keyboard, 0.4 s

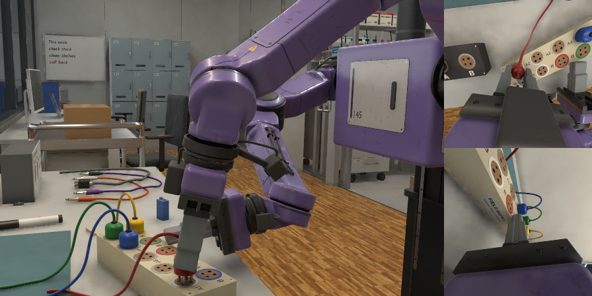R -76 250 707, -94 18 -28, -17 -98 -5, 0. L -41 222 561, -20 98 4, -1 -5 100, 29. Camera 1111, 0 15 99, 100 -1 0

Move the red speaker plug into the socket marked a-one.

L> f13 w1 x28
